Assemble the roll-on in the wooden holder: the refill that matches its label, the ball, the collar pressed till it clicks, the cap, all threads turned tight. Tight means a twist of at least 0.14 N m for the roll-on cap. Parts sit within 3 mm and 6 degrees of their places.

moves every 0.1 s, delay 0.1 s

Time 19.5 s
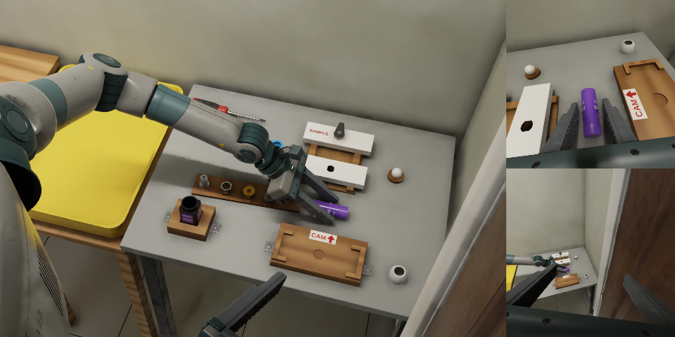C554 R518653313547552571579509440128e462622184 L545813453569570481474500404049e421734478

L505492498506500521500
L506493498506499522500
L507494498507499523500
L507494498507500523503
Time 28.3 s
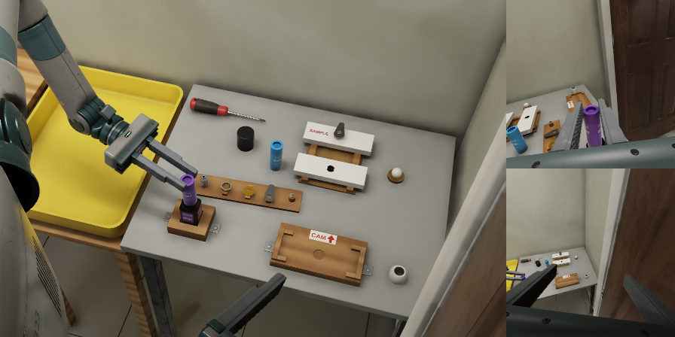C554 R518653313547552571579509440128e462622184 L466774445584521449448502415030e379682494

L499489501
L499485500
hold
L498493498
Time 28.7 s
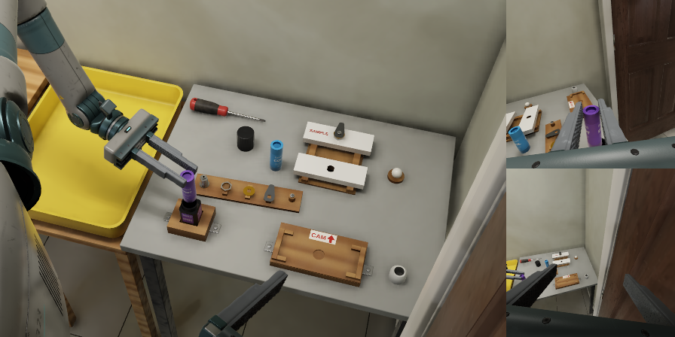C554 R518653313547553571579509440128e462622184 L466771446583523450448501414030e379678494

hold
hold
hold
hold
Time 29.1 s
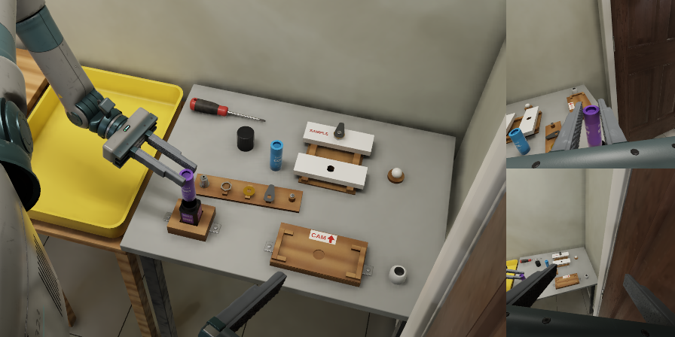C554 R518653313547553571579509440128e462622184 L466771446583522450448501414030e379677494

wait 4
L498505498497500500500
L498511498496499501500
L498515498496499501500
L499513498
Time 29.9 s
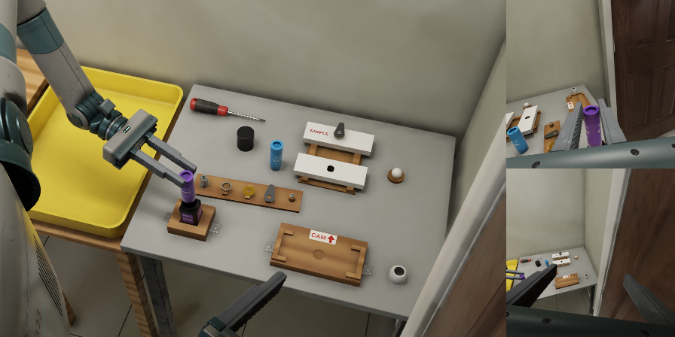C554 R518653313547553571579509440128e462622184 L465773445584521449448498414030e379681494

L499508499
hold
hold
hold
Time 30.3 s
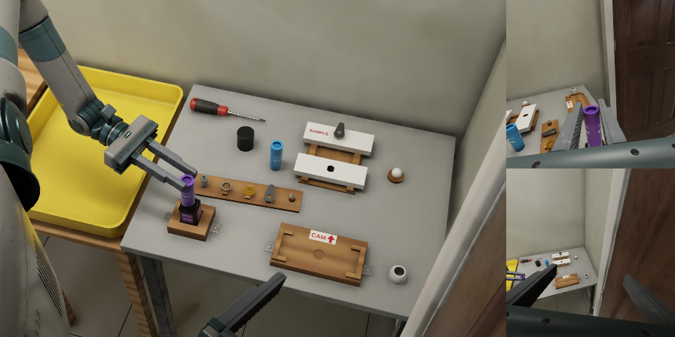C554 R518653313547552571579509440128e462622184 L466774445584519449449498414030e379683494

hold
hold
L497499501
L497494501
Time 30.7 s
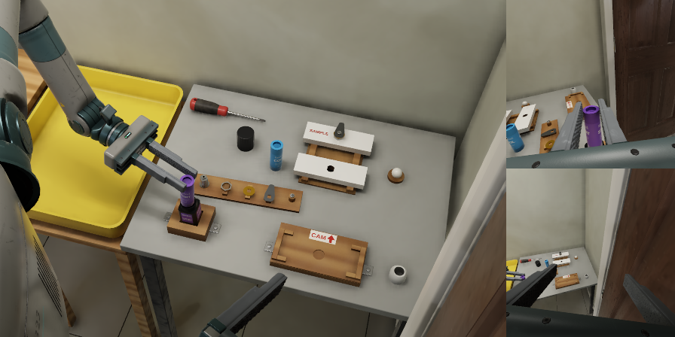C554 R518653313547552571579509440128e462622184 L466775445584520449449497414030e379683494

L497489501
L499485500
hold
hold
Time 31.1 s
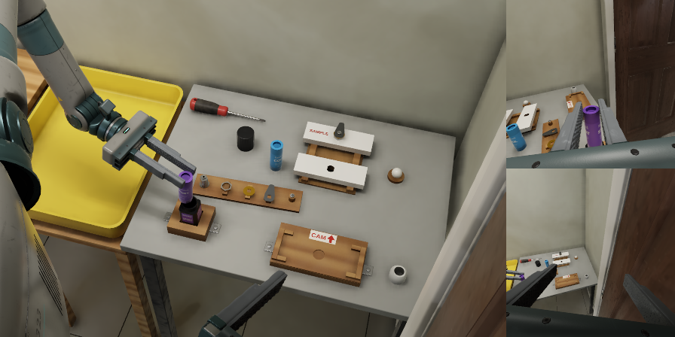C554 R518653313547553571579509440128e462622184 L465771445584521450449497414030e379678494

hold
L499498499
hold
L499499499
L499501499498500498500
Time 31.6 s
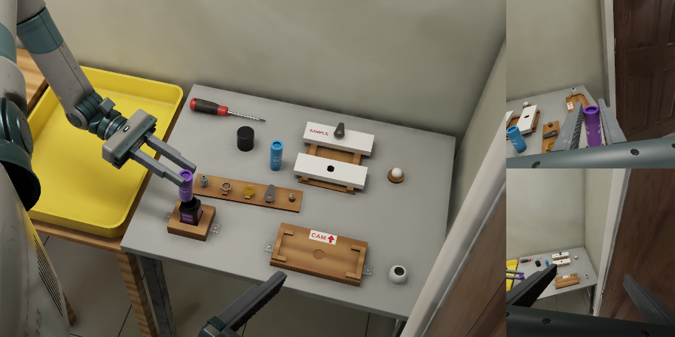C554 R518653313547553571579509440128e462622184 L465771445584521450449497414030e379678494

L500503499497500496500
L500505499496500495500
L500505499496500495500
hold
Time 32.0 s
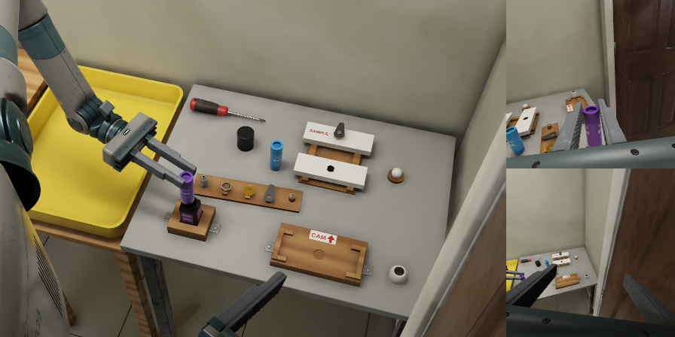C554 R518653313547553571579509440128e462622184 L465772445584516449449496414030e379682494

hold
hold
hold
L500502499
L501504499
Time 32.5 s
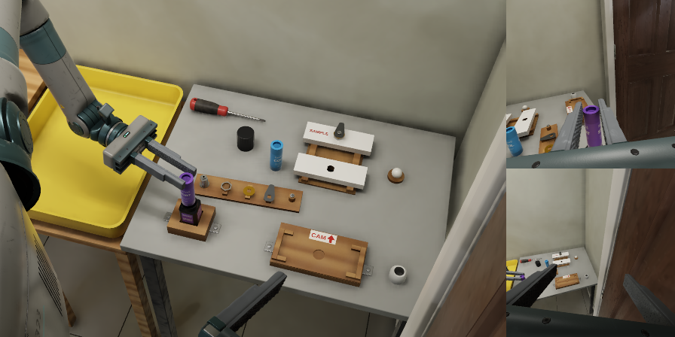C554 R518653313547552571579509440128e462622184 L465773445585513449449496414030e379685494

L501507500500500499500
L500507500
L499506500
hold
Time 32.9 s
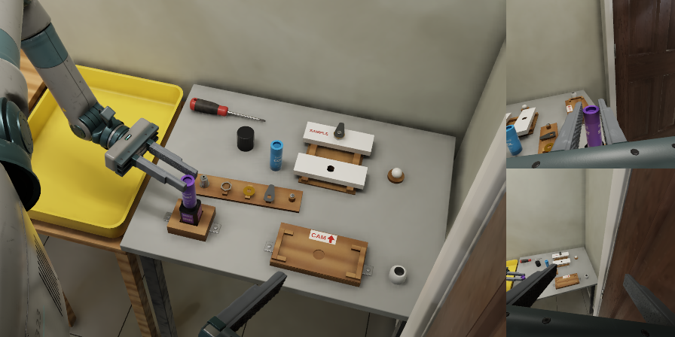C554 R518653313547553571579509440128e462622184 L466775445585513448448496414030e380688493

hold
hold
L499507499
L500517499
L499526499
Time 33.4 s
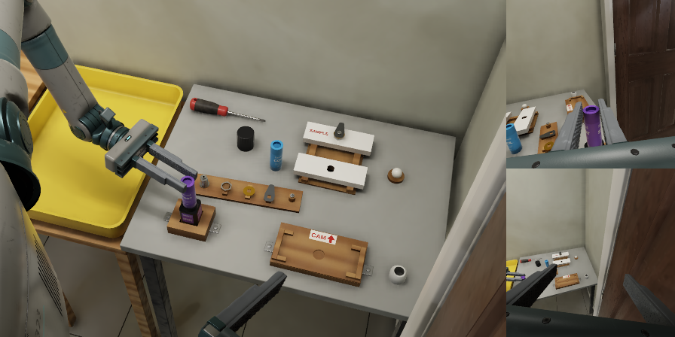C554 R518653313547552571579509440128e462622184 L466777445585513448448496414030e380691493

L499531499
L499530499
L500527499e507524496
L500521499
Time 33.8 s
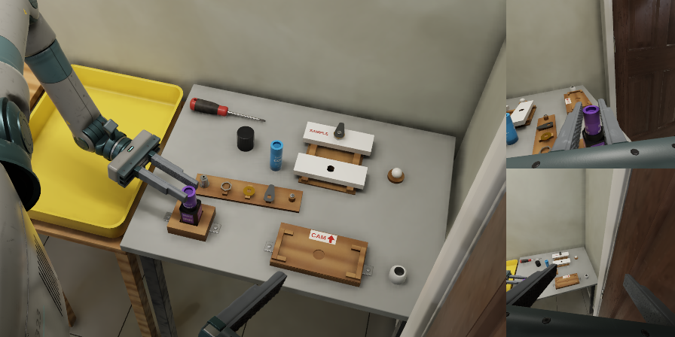C554 R518653313547553571579509440128e462622184 L466787445585512448448496414030e381701491

L500515499
L499508499
hold
hold
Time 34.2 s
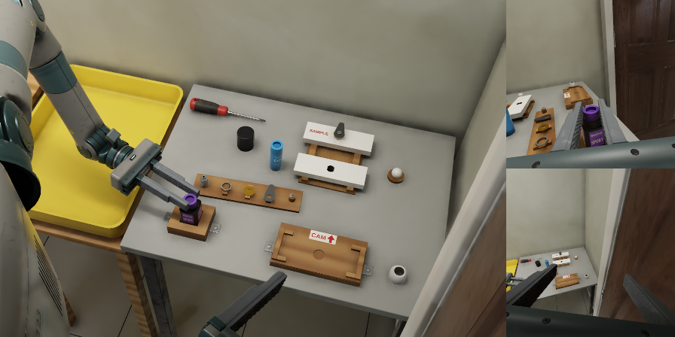C554 R519653313547553571579509440128e462622184 L466793445585513448449496414030e382704491

hold
L499500499500500500516
hold
hold
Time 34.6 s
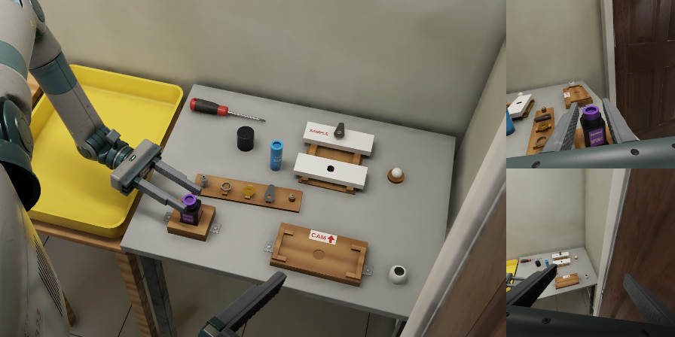C554 R518653313547552571579509440128e462622184 L466793445585513448449496414046e382704491

hold
L497496501
L493491504
L487485507
L482480510
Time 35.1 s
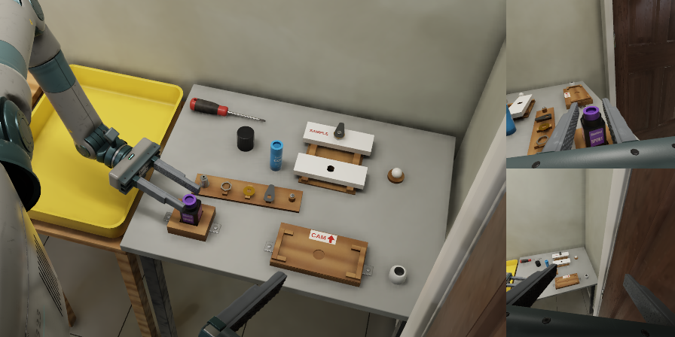C554 R518653313547553571579509440128e462622184 L464791446585513449449496414046e382702491

L481479510
L484481509
L489487505
L494493503
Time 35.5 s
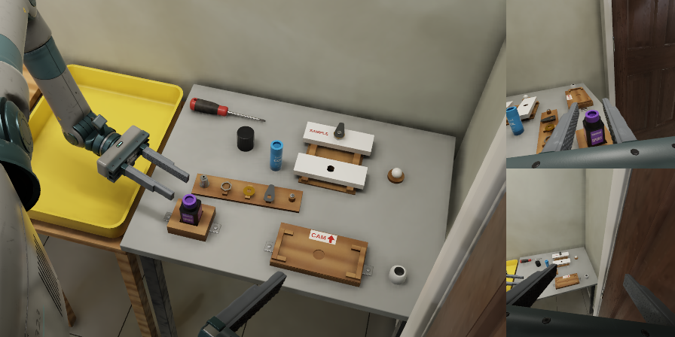C554 R518653313547552571579509440128e462622184 L459784450585513449449496414046e380694492

L497497501
hold
hold
L509493501501498501500
L521488504502495503500
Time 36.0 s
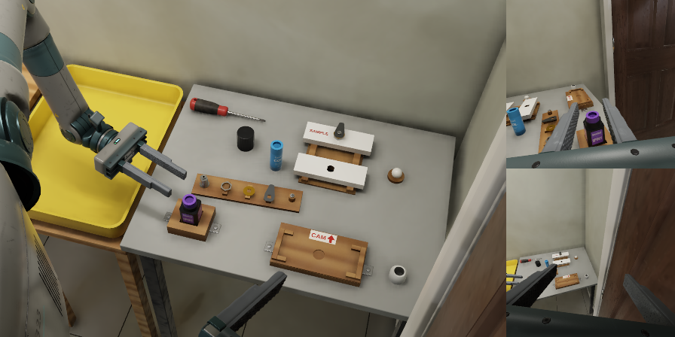C554 R518653313547553571579509440128e462622184 L458784450585513449449496414046e380693493

L538482508503491504500
L550480510504488506500
L558481512504487507500
L561484512504486507500
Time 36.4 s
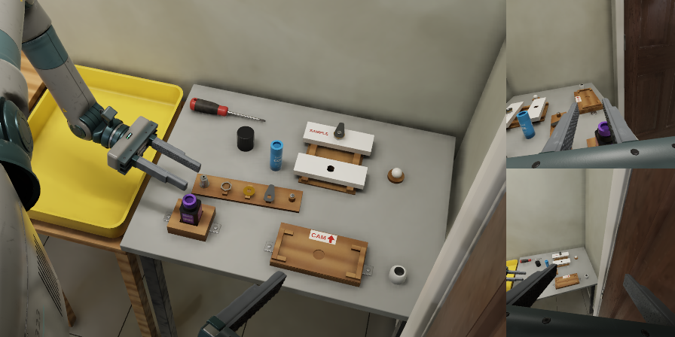C554 R518653313547553571579509440128e462622184 L469779453588518457456496410046e380689493

L563488513503486507500
L563491514503486507500
L562494514503486507500
L559496513502487507497
